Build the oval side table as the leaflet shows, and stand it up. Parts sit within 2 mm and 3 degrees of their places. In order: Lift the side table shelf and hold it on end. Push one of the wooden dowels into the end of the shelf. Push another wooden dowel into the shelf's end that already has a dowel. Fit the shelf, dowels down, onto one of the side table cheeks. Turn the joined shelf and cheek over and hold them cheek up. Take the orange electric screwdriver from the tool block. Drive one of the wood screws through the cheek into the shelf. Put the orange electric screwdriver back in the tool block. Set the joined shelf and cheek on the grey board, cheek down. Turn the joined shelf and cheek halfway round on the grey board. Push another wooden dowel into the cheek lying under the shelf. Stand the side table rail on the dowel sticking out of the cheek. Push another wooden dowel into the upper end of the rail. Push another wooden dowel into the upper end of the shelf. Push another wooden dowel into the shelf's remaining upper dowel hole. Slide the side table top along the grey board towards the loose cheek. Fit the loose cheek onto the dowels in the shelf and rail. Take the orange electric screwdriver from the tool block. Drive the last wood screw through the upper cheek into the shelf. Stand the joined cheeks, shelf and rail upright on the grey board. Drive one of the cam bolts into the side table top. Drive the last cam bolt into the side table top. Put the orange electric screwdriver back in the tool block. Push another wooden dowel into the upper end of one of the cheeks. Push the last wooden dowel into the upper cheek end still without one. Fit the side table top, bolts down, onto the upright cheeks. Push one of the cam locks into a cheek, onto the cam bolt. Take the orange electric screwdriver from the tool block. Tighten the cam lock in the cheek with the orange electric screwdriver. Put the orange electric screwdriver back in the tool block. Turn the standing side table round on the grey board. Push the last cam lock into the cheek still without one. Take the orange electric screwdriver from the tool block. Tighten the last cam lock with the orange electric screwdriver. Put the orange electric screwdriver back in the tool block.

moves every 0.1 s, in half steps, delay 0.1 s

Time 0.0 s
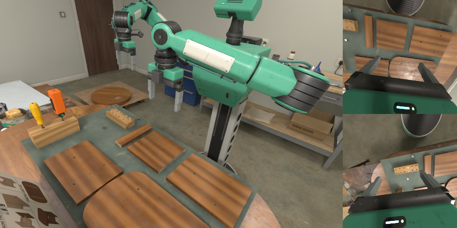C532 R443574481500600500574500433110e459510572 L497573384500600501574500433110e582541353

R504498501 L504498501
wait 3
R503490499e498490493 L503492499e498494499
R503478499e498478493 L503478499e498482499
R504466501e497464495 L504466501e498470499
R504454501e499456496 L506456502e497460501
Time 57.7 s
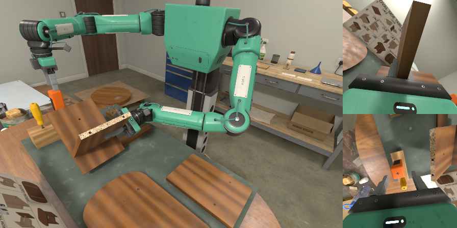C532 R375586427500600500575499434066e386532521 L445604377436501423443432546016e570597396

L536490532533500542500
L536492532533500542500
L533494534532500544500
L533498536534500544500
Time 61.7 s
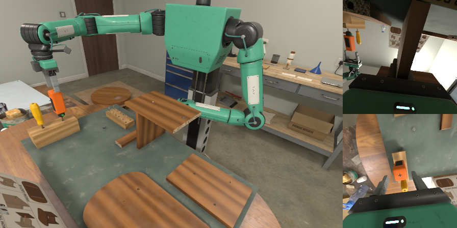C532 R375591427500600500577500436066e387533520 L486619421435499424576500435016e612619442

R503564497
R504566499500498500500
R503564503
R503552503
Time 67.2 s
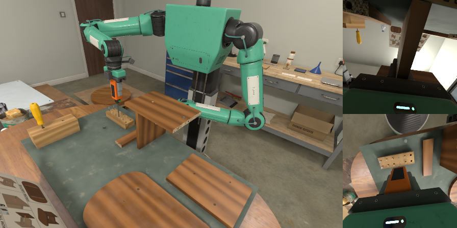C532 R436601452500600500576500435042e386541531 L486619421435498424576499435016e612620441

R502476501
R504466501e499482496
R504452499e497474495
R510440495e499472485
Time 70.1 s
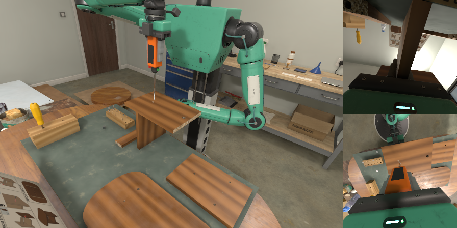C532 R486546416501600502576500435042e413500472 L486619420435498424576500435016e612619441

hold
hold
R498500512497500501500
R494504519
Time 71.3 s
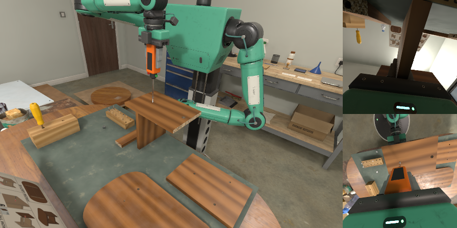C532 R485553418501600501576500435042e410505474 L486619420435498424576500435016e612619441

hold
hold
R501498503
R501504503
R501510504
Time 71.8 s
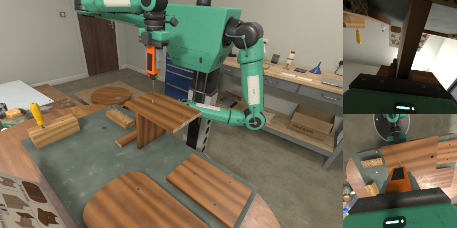C532 R485554418501600501576500435042e410505474 L486619420435498424576500435016e612619441

R501512504
R499516502
R499518502
hold
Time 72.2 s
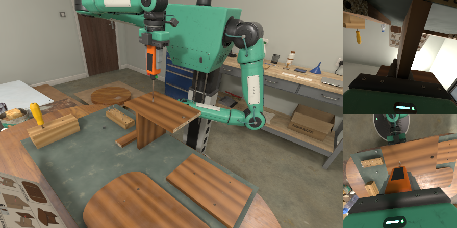C532 R485554419501600500576500435042e410505474 L486619420435498424576499435016e612619441

hold
R499518502
hold
R501518503
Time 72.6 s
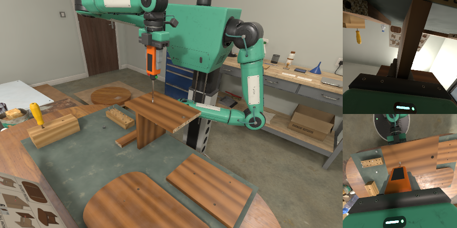C532 R485554419500600501576500435042e410505474 L486619420435498424576499435016e612619441

hold
R501518503
hold
hold
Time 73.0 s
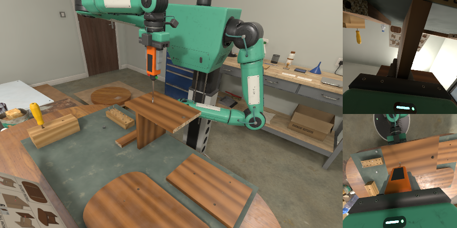C532 R485554419500600501576500435042e410505474 L486619420435498424576499435016e612619441

R501518503
hold
R501518503
hold
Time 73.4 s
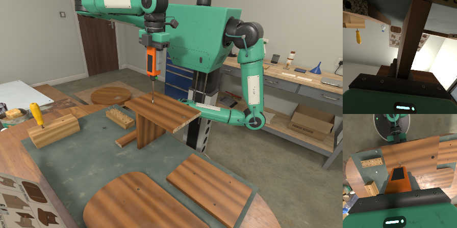C532 R485555419500600501576500435042e410506473 L486619420435498424576500435016e612619441

R499518502
hold
R501518503
R501518503
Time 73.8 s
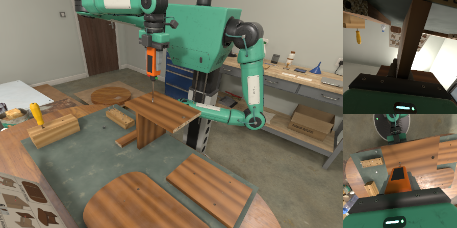C532 R485555418500600501576500435042e410506473 L486619420435498424576499435016e612619441

hold
R499518502
hold
R501518503
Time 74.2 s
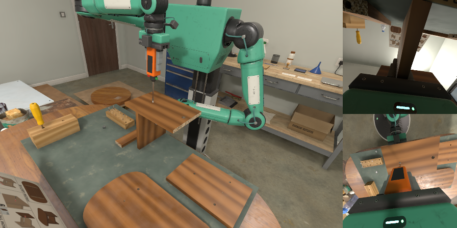C532 R485556418500600501577500436042e410506473 L486619420435498424576499435016e612619441

R501518503
R501518503
hold
R499520502
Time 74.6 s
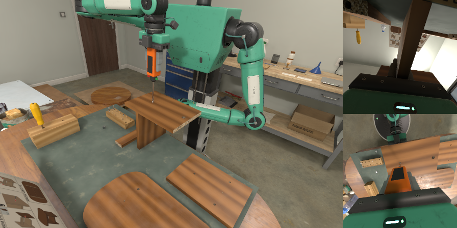C532 R485556418500600501577500436042e410506473 L486619420435498424576500435016e612619441

hold
hold
hold
hold
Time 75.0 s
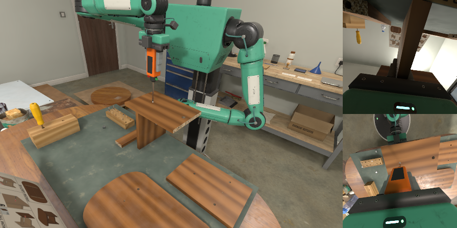C532 R485556418500600501577500436042e410506473 L486619420435498424576499435016e612619441

R501518503
hold
R501518503
hold
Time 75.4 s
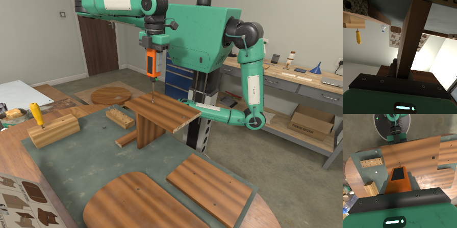C532 R485556418500600501577500436042e410506473 L486619420435498424576500435016e612619441

R499520502
hold
hold
hold
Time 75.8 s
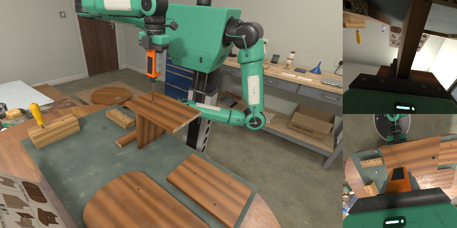C532 R485557418500600501577500436042e410507473 L486619420435498424576499435016e612619441

R501518503
hold
R501518503
hold
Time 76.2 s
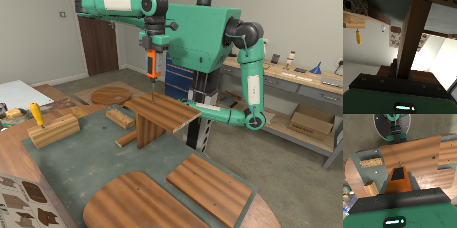C532 R485557418500600501577500436042e410507473 L486619420435498424576500435016e612619441

R499520502
hold
hold
hold
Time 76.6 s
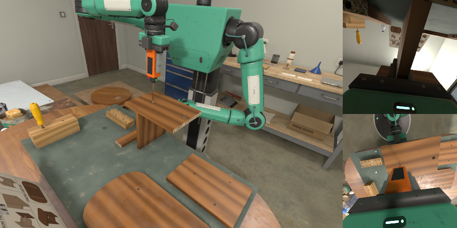C532 R485557418500600501577500436042e410507473 L486619420435498424576499435016e612619441

hold
hold
R501520503
hold
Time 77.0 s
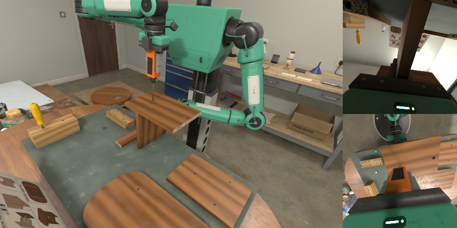C532 R485557418500600501577500436042e410507473 L486619420435498424576500435016e612619441

hold
hold
hold
hold
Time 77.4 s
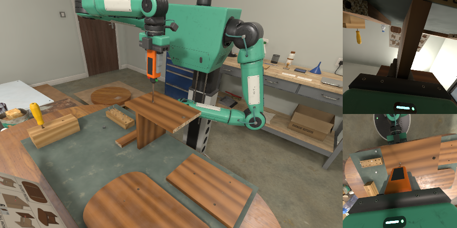C532 R485557418500600501577501436042e410507473 L486619420435498424576499435016e612619441

hold
R499520502
hold
hold
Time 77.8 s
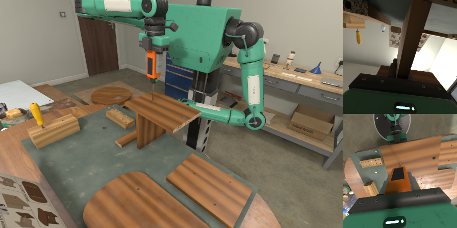C532 R485558418500600501577500436042e410507473 L486619420435498424576499435016e612619441

R501518503
R501518503
hold
R499520502
